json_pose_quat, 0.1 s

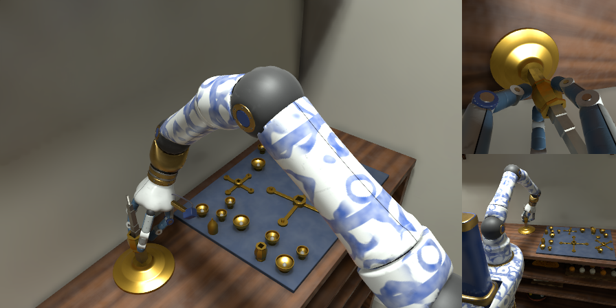R 631 25 102, 13 38 -91, 33 85 41, 34, tips 0 -19 147, 26 12 153, -24 13 153. Base. Camera 54 382 802, 53 -60 -60, -77 -64 -3
{"arm": {"position": [0.631, 0.025, 0.102], "rotation": [0.031, 0.178, 0.962, 0.206], "gripper": 0.034, "thumb": [0.000, -0.019, 0.147], "index": [0.026, 0.012, 0.153], "middle": [-0.024, 0.013, 0.153]}, "base": [0.000, 0.000, 0.000]}

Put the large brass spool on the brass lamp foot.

{"arm": {"position": [0.631, 0.025, 0.096], "rotation": [0.032, 0.178, 0.962, 0.206], "gripper": 0.019, "index": [0.015, 0.011, 0.150], "middle": [-0.015, 0.012, 0.150]}}
